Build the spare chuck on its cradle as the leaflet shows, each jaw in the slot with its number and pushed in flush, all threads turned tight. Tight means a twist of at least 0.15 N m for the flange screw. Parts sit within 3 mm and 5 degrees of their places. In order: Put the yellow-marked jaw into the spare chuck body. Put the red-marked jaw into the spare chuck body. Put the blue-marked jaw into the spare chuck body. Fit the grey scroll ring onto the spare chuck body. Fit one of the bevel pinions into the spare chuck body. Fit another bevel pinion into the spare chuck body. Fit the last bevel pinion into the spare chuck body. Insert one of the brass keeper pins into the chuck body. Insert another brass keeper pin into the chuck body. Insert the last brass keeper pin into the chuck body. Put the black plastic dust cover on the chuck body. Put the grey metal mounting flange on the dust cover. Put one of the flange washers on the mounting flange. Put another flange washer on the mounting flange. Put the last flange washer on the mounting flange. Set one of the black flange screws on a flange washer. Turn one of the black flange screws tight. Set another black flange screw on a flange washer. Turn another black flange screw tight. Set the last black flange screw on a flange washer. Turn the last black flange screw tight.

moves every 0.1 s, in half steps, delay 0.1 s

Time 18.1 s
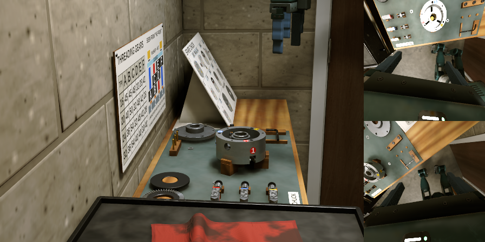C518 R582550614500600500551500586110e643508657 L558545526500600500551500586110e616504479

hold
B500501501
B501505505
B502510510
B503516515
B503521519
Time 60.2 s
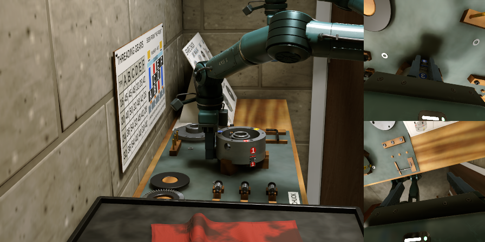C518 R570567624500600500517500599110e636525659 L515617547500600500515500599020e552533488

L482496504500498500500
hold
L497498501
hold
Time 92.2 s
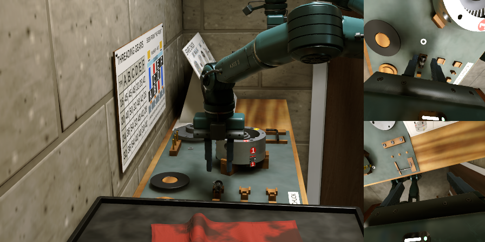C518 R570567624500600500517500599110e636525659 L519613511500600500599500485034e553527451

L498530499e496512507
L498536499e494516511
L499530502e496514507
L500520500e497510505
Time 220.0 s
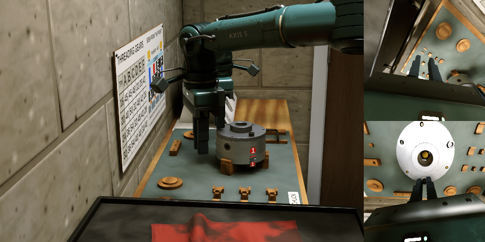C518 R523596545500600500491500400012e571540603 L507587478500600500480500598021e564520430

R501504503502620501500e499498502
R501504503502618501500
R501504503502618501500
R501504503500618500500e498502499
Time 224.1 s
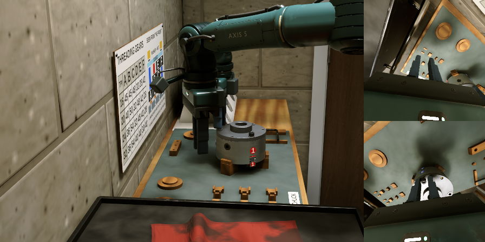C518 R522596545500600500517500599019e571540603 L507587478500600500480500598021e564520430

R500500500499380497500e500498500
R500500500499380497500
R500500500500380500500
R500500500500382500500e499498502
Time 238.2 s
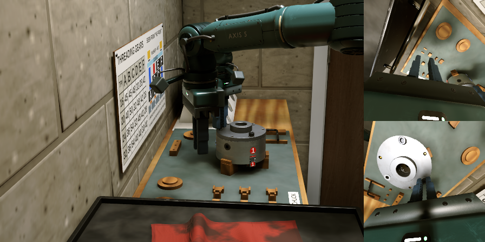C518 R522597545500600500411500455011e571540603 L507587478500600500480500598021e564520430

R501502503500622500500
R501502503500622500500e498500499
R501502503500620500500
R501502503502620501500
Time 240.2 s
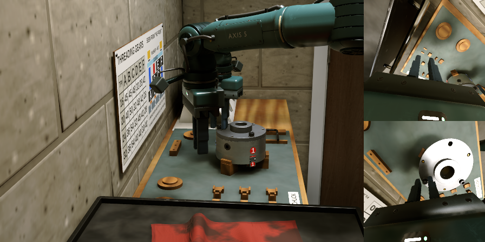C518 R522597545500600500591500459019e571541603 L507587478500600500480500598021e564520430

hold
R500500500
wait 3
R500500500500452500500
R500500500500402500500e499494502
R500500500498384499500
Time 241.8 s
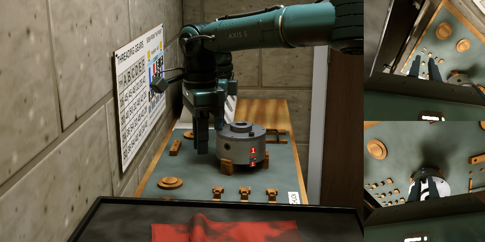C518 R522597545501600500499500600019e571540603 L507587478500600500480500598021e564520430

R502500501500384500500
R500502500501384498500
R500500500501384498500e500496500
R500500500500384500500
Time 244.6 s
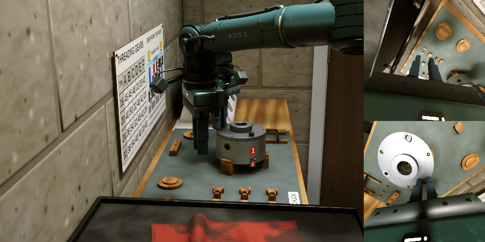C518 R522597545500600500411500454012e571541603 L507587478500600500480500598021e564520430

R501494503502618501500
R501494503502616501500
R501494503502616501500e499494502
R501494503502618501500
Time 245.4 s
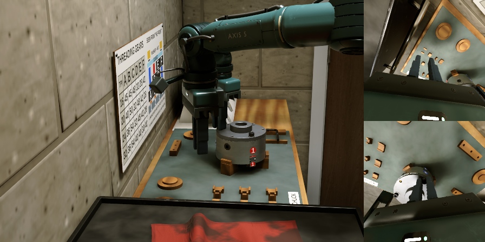C518 R522597545500600500461500592012e571541603 L507587478500600500480500598021e564520430

R501494503501618503500e499496502
R501494503501618503500
R501494503500618500500e499494502
R501494503500618500500
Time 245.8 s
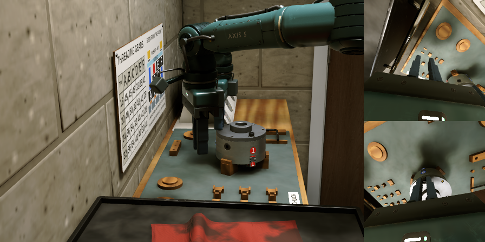C518 R522597545500600500545500589012e571540603 L507587478500600500480500598021e564520430

R499494502502618501500
R499496502502620501500e500496500
R499496502502620501500
R500496500501618503500
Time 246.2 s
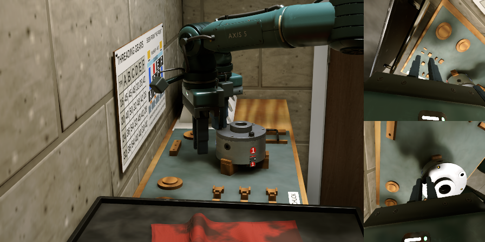C518 R522597545500600500598500521012e571540603 L507587478500600500480500598021e564520430

R501496498499608502500e499496502
R498498499499568502500
R498498499500528500500
hold
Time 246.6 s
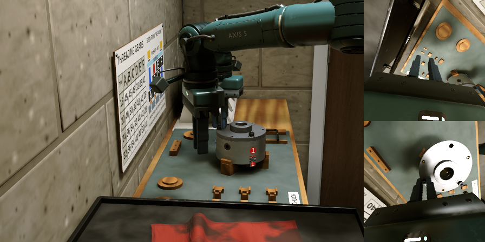C518 R523597545500600500592500460011e571540603 L507587478500600500480500598021e564520430

hold
R498498499499500502510
R498498499499500502509
hold
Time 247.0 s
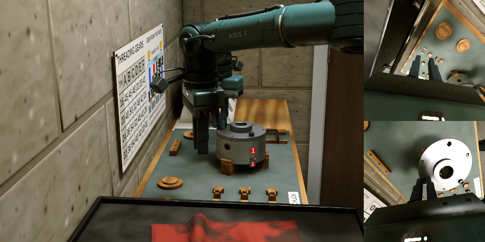C518 R522596545500600500591500459021e571540603 L507587478500600500480500598021e564520430

R500500500
R500498500
R502482501
R503466506500494500504
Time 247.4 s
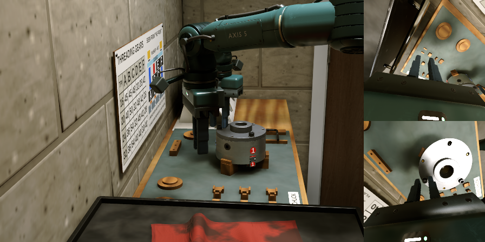C518 R522595545500600500591500459020e571539603 L507587478500600500480500598021e564520430

R509466537500466500500
R515476572501436498500
R521488596501416498500
R525496605498404499500e543494589
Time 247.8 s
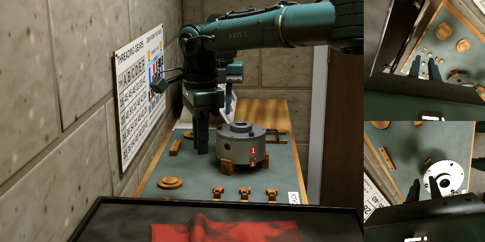C518 R525589559500600500600500500024e576537615 L507587478500600500480500598021e564520430

R525502609498400499500
R527500610501398498500
R525500609501398498500
R526500607501400498500
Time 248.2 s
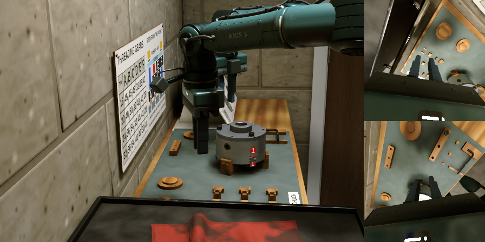C518 R530589583500600500573500568024e587538633 L507587478500600500480500598021e564520430

R524502606501402498500e560502562
R524506599501408498500e556498551 Le501498498
R520518584500422500500e548506542
R515534560498442499500e534516530
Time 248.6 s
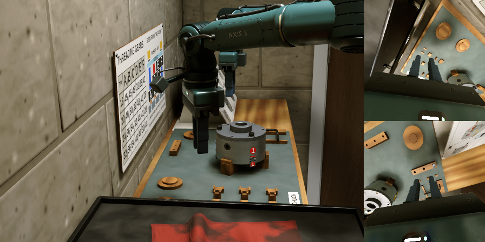C518 R535591604500600500515500599024e599539645 L507587478500600500480500598021e564520430

R508548536501464498500
R504562518501484498500
R499564506500494500500
R501564503
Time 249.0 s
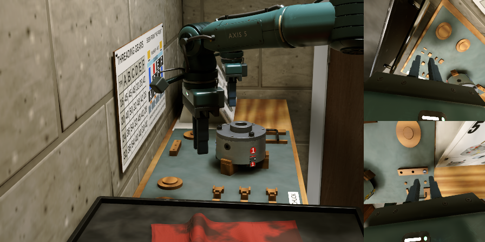C518 R536603610500600500497500600024e602544647 L507587478500600500480500598021e564520430

R500548500
R501528498
R499512497
hold
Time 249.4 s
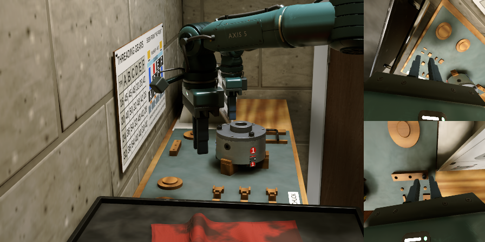C518 R536611610500600500497500600024e602547646 L507587478500600500480500598021e564520430

R500500500
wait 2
R500506500
R500512500
R500522500
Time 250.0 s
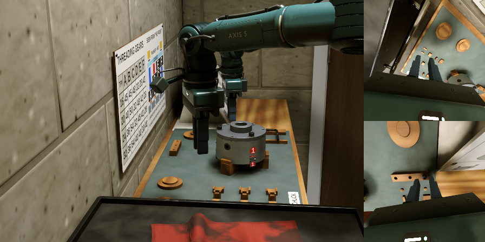C518 R536612610500600500497500600024e602547646 L507587478500600500480500598021e564520430

R499526502
R502522501
R502514501
R500506500
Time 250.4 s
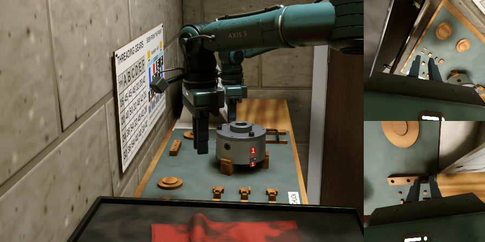C518 R536617610500600500497500600024e602549646 L507587478500600500480500598021e564520430

hold
hold
R500500500502500501476
hold
R500500500500500500500
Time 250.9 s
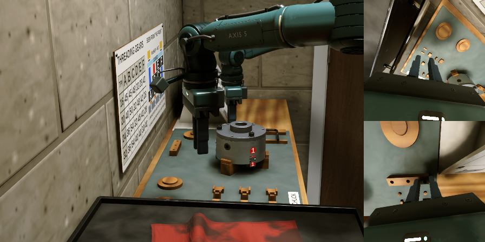C518 R536617610500600501497499600016e602549646 L507587478500600500480500598021e564520430

hold
hold
hold
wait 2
R500482500e499486502
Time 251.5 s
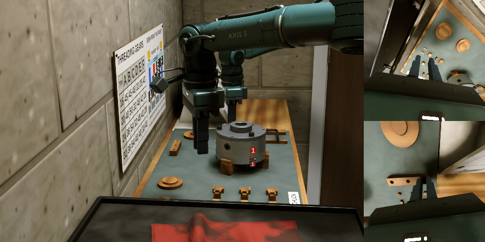C518 R536617610500600500497500600012e602549646 L507587478500600500480500598021e564520430

R500462500
R500438500
R500422500
R500416500
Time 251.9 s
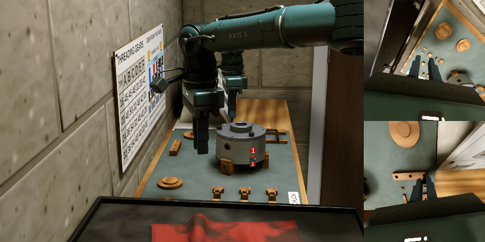C518 R536605610500600500497500600012e602544647 L507587478500600500480500598021e564520430

R500418496500496500500
R501428489498484499500
R501442482498466499500e492470493
R504464472501444498500
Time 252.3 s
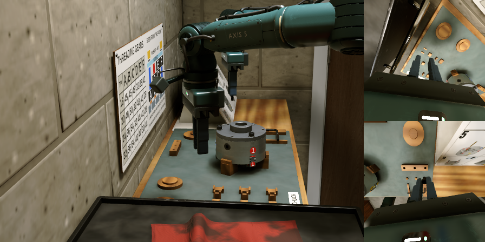C518 R537589608500600500484500599012e602538647 L507587478500600500480500598021e564520430

R505480462501426498500
R505492457500412500500
R505498453500402500500
R506502451498400499500e481498485
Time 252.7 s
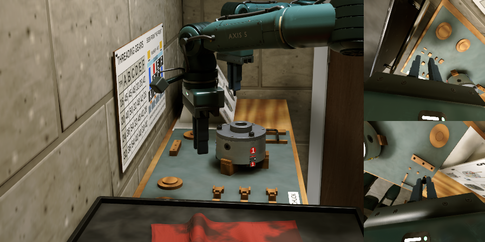C518 R538586599500600501428500569012e598537644 L507587478500600500480500598021e564520430

R506500451498400499500e483498486
R506500451500400500500e478500481
R506502451500400500500e480502482
R506500451500400500500e477496479
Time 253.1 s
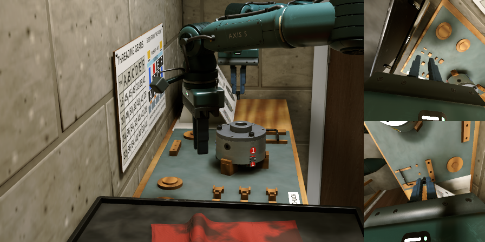C518 R539586588500600500400500501012e594537640 L507587478500600500480500598021e564520430

R507500449498400499500
R507500449498398499500
R506500451500398500500
R505500453500400500500
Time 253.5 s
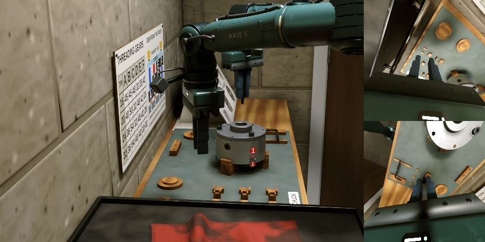C518 R541586577500600500427500431012e589537635 L507587478500600500480500598021e564520430

R506500451498400499500e478500474
R506500451498400499500e479492472
R506500451500400500500
R506500451500400500500
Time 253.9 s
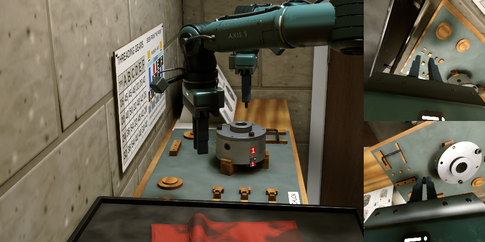C518 R543586566500600500494500400012e584537629 L507587478500600500480500598021e564521430

R504498450498400499500
R505504453500402500500
R505508457500410500500e480500469
R506520469500438500500
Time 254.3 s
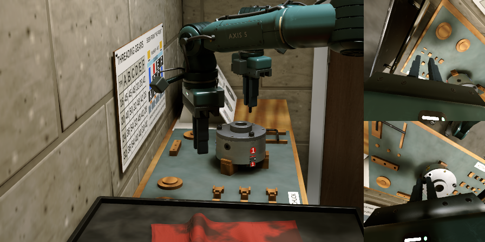C518 R544587556500600500562500422012e579538622 L507587478500600500480500598021e564520430

R503530486498468499500
R500522496
R498508499500498500500
hold
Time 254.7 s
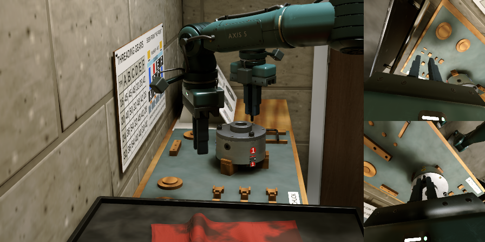C518 R544591554500600500573500431012e579540621 L507587478500600500480500598021e564520430

hold
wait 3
R500502500
R500504500
R500508500
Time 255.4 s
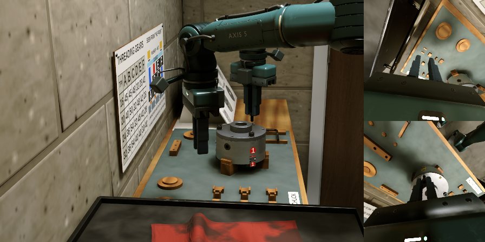C518 R544591554500600500573500431012e579540621 L507587478500600500480500598021e564520430

R500508500
R502508501
R502506501
R500506500
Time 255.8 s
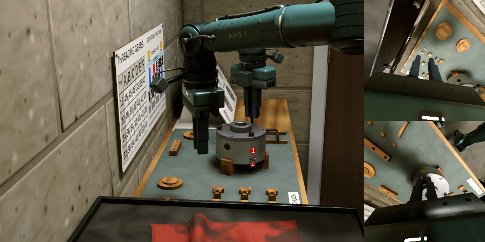C518 R544593554500600500573500431012e579541621 L507587478500600500480500598021e564520430

R500506500
R500504500
hold
hold
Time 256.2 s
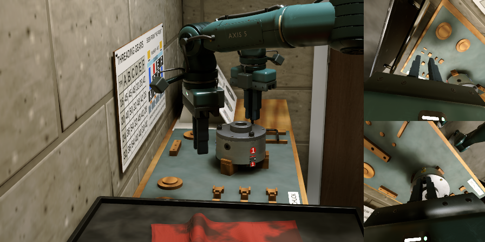C518 R544594554500600500573500431012e579541621 L507587478500600500480500598021e564520430

R500504500
R500508500
R500510500
R500508500
R500506500
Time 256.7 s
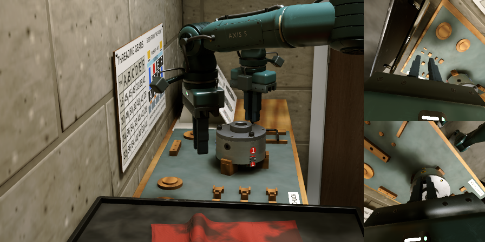C518 R544596554500600500573500431012e579542621 L507587478500600500480500598021e564520430

hold
hold
R500502500500548500500
R500504500502596501500
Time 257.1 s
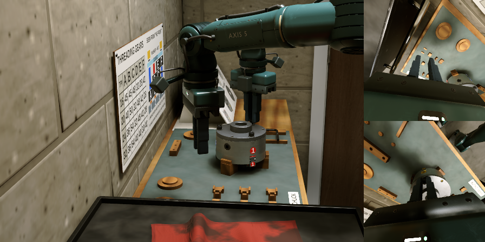C518 R544596554500600500562500422012e579543621 L507587478500600500480500598021e564520430

R500504500501614503500e500500500
R500504500499618502500
R499504502500620500500
R499504502500620500500e500502500
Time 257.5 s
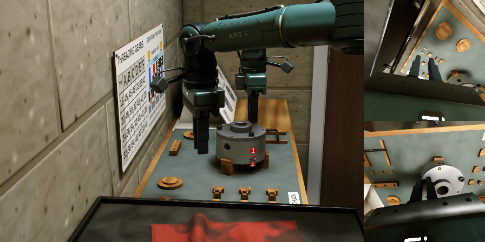C518 R544596554500600500481500402012e579543621 L507587478500600500480500598021e564520430

R499504502502618501500
R499504502502618501500
R501504503502618501500
R500504504502618501500e500500500
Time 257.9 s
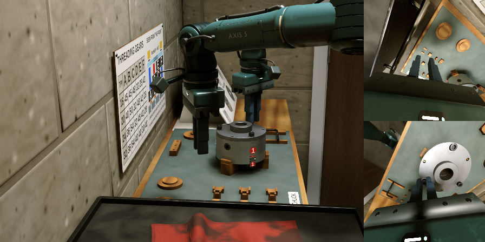C518 R544596553500600500412500452012e579544621 L507587478500600500480500598021e564520430

R500504504500618500500
R500504504500618500500
R502504505502620501500
R503504504503620499500e500500500
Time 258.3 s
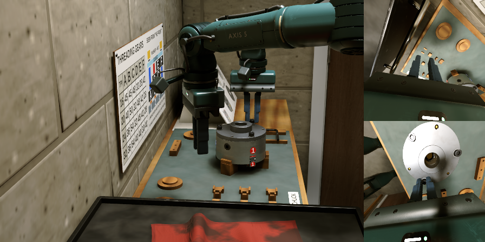C518 R544596553499600500412499547012e579545621 L507587478500600500480500598021e564520430

R503504504501618498500
R504504505501618498500
R504502505501618498500
R505502503501620498500e500500500
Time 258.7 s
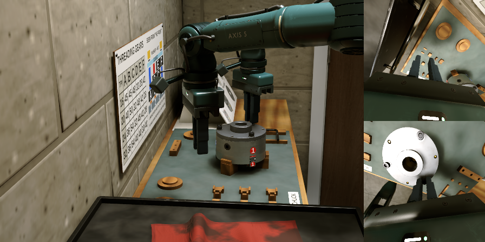C518 R544596554499600500470500595012e579545621 L507587478500600500480500598021e564520430

R505500503500618500500
R505500503500618500500
R504498500501618498500
R504498500501618498500
